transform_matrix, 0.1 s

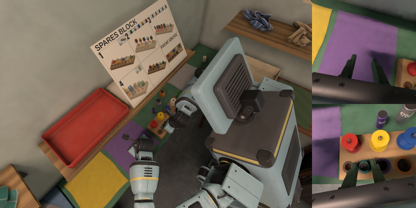R 482 104 48, 50 3 -87, 8 -100 1, 32. L 547 306 83, 50 -5 -86, -8 -100 1, 38. Base. Camera 235 456 969, 35 -41 -84, -82 -57 -6
right matrix: 0.864 0.078 0.497 0.482 0.071 -0.997 0.034 0.104 0.498 0.006 -0.867 0.048; gripper: 0.032
left matrix: 0.861 -0.083 0.502 0.547 -0.065 -0.996 -0.052 0.306 0.505 0.012 -0.863 0.083; gripper: 0.038
base: 0.000 0.000 0.000

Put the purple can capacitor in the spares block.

right matrix: 0.865 0.078 0.496 0.482 0.071 -0.997 0.033 0.104 0.497 0.007 -0.868 0.062
left matrix: 0.861 -0.083 0.502 0.547 -0.065 -0.997 -0.052 0.306 0.505 0.012 -0.863 0.083
